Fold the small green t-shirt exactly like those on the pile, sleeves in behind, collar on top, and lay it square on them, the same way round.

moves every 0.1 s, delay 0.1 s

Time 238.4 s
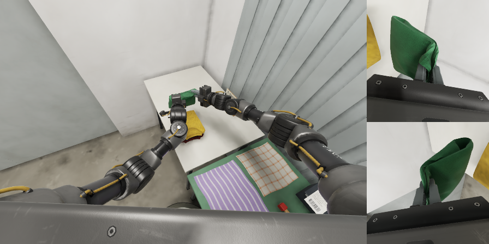C553 R510642415433532567513594468008e586595317 L488642406492533594488406532009e457625289 E502554

R500525500e498524500 L500525501e500523500
R500525501e499524500 L500525501e500523500
R500521500e501522500 L500520500e499522500
R500513499e502515501 L500512499e499517500
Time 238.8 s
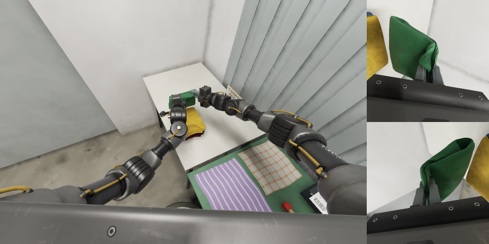C553 R510643415433532567513594468008e586595317 L488643406492533594488406532009e457625289 E502554

Re502507500
hold
hold
hold
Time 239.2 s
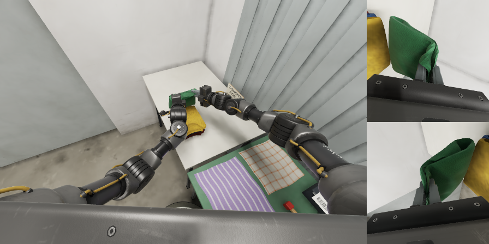C553 R510642415433532567513594468008e586595317 L488642406492533594488406532009e457626289 E502554

hold
hold
hold
R499501502 L500502501
R499503503 L499504503
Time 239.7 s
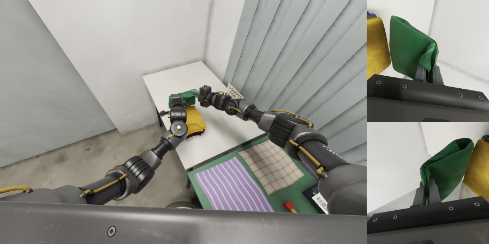C553 R510642415433532567513594468008e586596317 L488642406492533594488406532009e457626289 E502554

R498506505 L498506504500500499500
R498509505 L498508505
R498510504 L498510504
R498511503 L499511503
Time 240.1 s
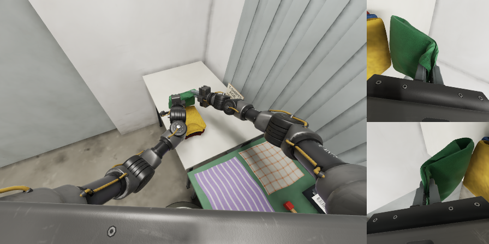C553 R510644417433532567513594468008e582596318 L487644407492533594487406532009e457625290 E502554

R500511501 L500510500
R501510498 L501510498
R502508495 L502509495
R503507492 L503507492
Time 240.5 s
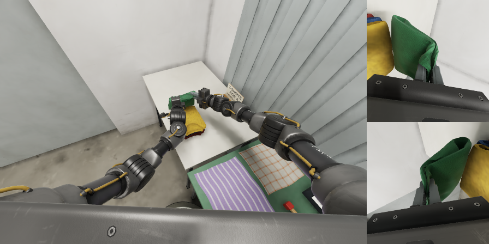C553 R509649417433532567513594468008e578598317 L487649408492533594487406532009e458625290 E502554

R504506490 L504506490
R504505490 L504505489e497504495
R504504490 L504505490e495504497
R504505490 L503505491e495504497
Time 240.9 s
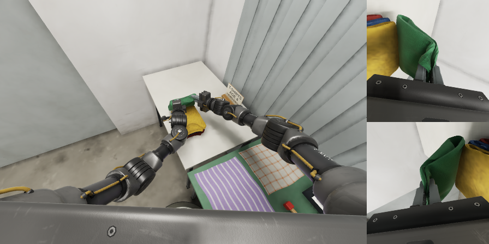C553 R511651414433532567513594468008e581600315 L488652404492533594487406532009e457626288 E502554

R503506490 L503505491e496503496
R504506490 L503505490e496503496
R504505490 L503505490e496502497
R503505490 L504505490e497502497
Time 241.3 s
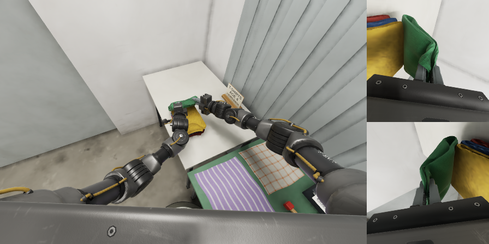C553 R512654409433532567513594468008e586602313 L490653401492533594487406532009e456628286 E502554

R503505491 L504505490
R504506491 L504507490
R503506491499500500500 L504506491499500500500
R503506490 L503506491e497502497
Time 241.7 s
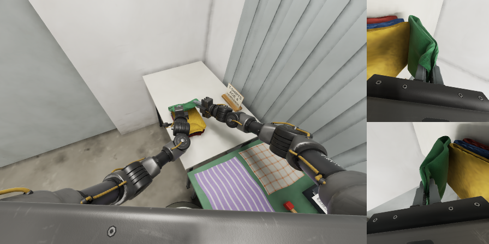C553 R514656406433532567513594468008e589604311 L492656397492533594487406532009e455629284 E502554

R503507490 L503506491e495502499
R504507491 L503507491e496502498
R503507491499499500500 L503506491499500499500
R503506492 L503507491
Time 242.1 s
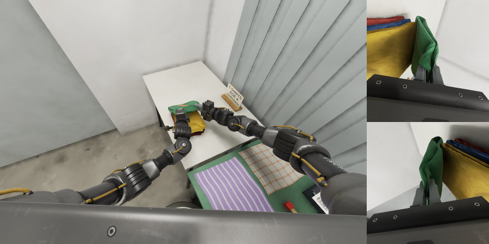C553 R515659402433532567513594467008e592605308 L493658393492534594487406532009e454630284 E502554

R504507491 L503507491
R503507491 L504507491e499501498
R503508491 L503507491e497500500
R502507492 L503507492e498500500
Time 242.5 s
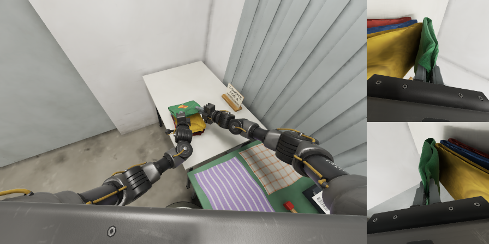C553 R517661398433533566513593467008e594607306 L495661389493535594486407533009e454631282 E502554

R503507492 L503508492
R503508491 L503508492
R504508492 L503507491
R503508492 L503507492e500501498
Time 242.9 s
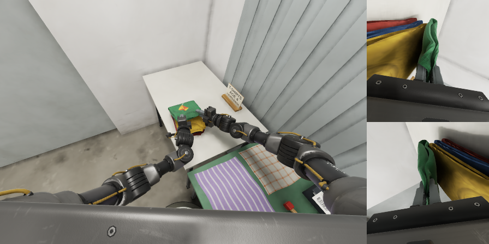C553 R518665395433533566513593467008e595609304 L496665386493534594486407533009e454631281 E502554

R503508492 L503508492499500500500e499500500
R502509492499500499500 L502509493e498500501
R502509493 L503509493e499500500
R502508493 L502509493499500499500
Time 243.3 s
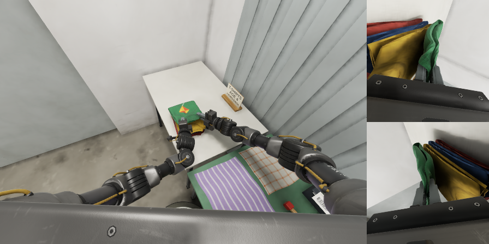C553 R520668392433533566513593466008e596610302 L497668383493535593487407534009e454631280 E502554

R502507494499500500500 L503507494
R501505496 L502505495
R501503498
R500501499
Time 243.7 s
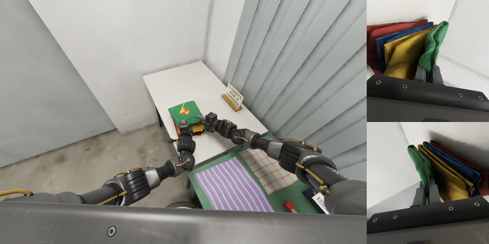C553 R520671390433534566513593465008e597611301 L498671381493536593486407535009e455631279 E502554

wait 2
L500500500
R500500499
R500501499 L500501499e498499504
R501502498 L501502497e497499504
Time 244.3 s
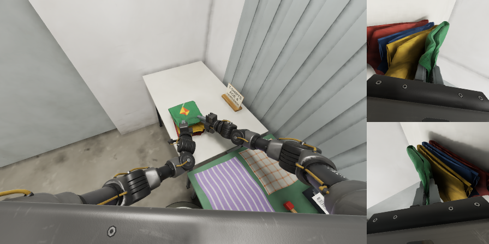C553 R520671389433534566513593465008e597611300 L498671380493536593486407535009e455632279 E502554

R501503497 L501503496
R501503496 L502503496
R502503495 L502503496
R502503495 L502502496
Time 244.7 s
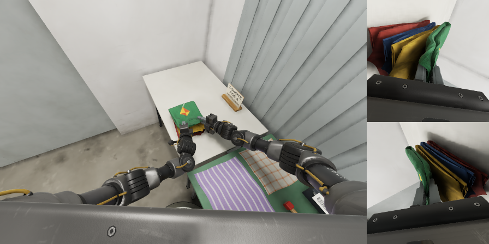C553 R521672388433534566513593465008e597612299 L499672379493536593486407535009e454631280 E502554

R502503496 L501503496e499500501
R501503497 L501503496e499499502
R501504496 L501503496e499499502
R501504496 L502503496
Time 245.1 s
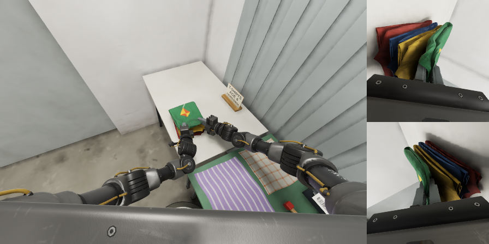C553 R521674387433534566513593465008e598613298 L499674378493536593486407535009e454631280 E502554

R502503496 L501503496
R502502496 L501503496
R502502497 L501503496
R501502498 L501503497e499499502
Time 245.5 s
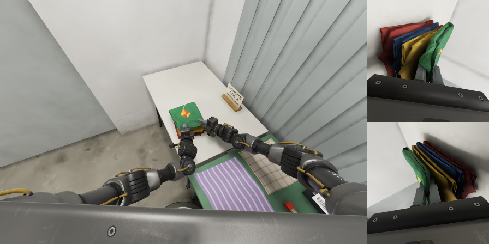C553 R522675385433534566513593465008e598614297 L500675376493535593486407534009e455631280 E502554

Le498499503
hold
hold
hold
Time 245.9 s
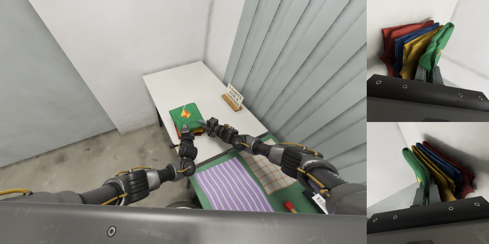C553 R522675385433534566513593465008e598614297 L500675376493536593486407534009e455631280 E502554

L500499500499500500505
L500497501499500500519
L499494502
L499493502500500500522
L500494501
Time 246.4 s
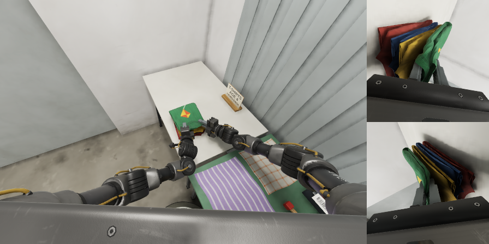C553 R522675385433534566513593465008e598614297 L500674376493536593486407535027e454631281 E502554

L501496499499500500505
L501496496498500499500
L502497492497500499500
L502498491498500499500
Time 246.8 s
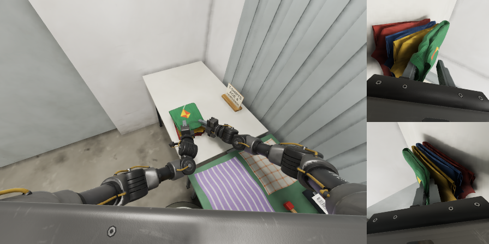C553 R522675385433534566513593465008e598614297 L500671376493537593486408536042e453631281 E502554

L503499491498500499500
L502500491498500499500
L502500491498500499503
L502500491498500499500
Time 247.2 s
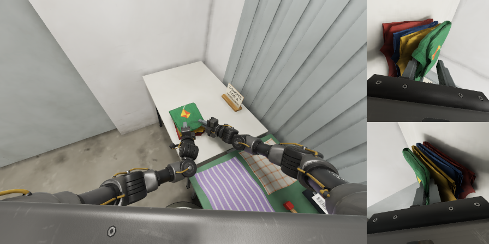C553 R522675385433534566513593465008e598614297 L501671372493540591484409539042e452632279 E502554

L502500491
L502500491498500500500
L502500491
L502499491499500499500
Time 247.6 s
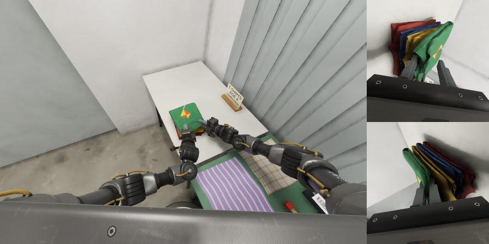C553 R522675385433534566513593465008e598614297 L502671368494543590484410541045e451633277 E502554

L502499491499500499500
L501500491
L502500491499500500500
R500500500 L502500491499500500500
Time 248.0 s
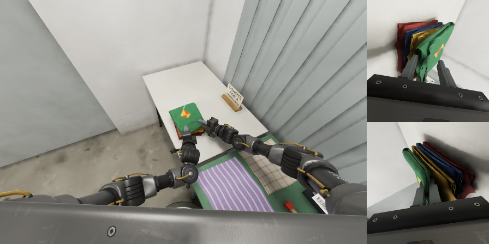C553 R522675385433534566513593465008e598614297 L503671364494544590483411543045e451634275 E502554

L501499491
L501498491
L501498491
L501498491
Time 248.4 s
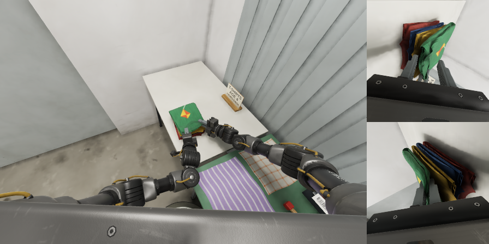C553 R522675385433534566513593465008e598614297 L503670361494545589483412543045e451635273 E502554

L501498491
L501498493
L500499495
hold
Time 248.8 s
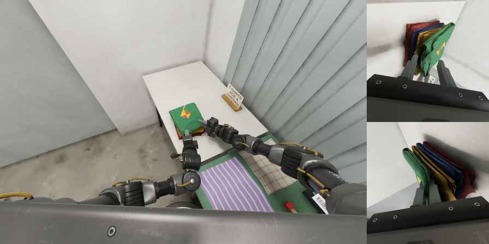C553 R522675385433534566513593465008e598614297 L504670357494545589483412543045e451635271 E502554

hold
hold
R500500499
R501499498
R501499498
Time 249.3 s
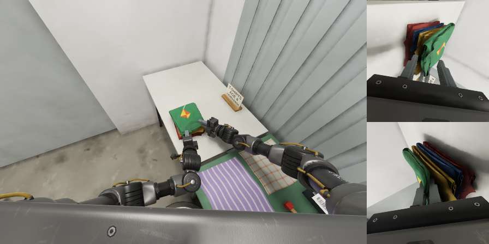C553 R522675384433534566513593465008e599614297 L504670357494545589483412543045e451636271 E502554

R501499498
R501499497
R501499497
R502500498
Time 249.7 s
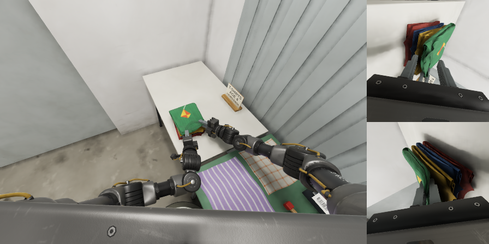C553 R523675383433534566514593465008e600614296 L504670357494545589483412543045e451636271 E502554

R502500498
hold
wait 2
R500498500500500500503
R500496501500500500522
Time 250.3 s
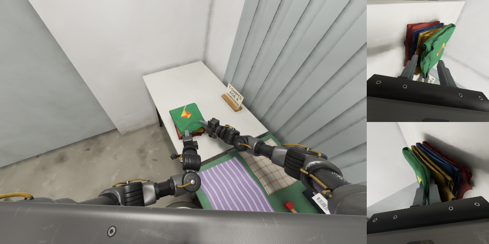C553 R523675383433534566513593465008e601614296 L504669357494545589483412543045e451636271 E502554

R499493502
R499492502500500499526
R500495500499500499500
R501497497498500499504
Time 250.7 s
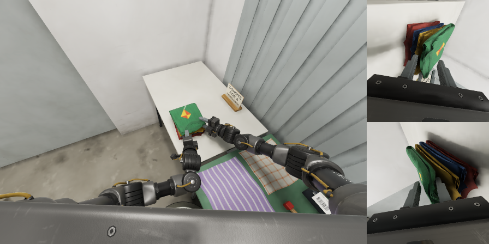C553 R523672384433534566513593466039e602612297 L504669357494545589483412543045e452636271 E502554

R503496495498500500500
R505498492498500499500
R505499491498500499500
R504499491498500499500
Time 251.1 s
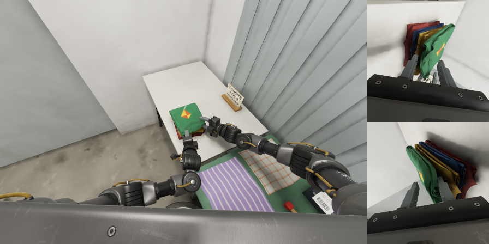C553 R525671382434537565515592463043e605611296 L504670357494545589483412543045e451636271 E502554

R504500492498500499500
R504500492498500499500
R504500492498500500500
R505500492498500500500e509495499
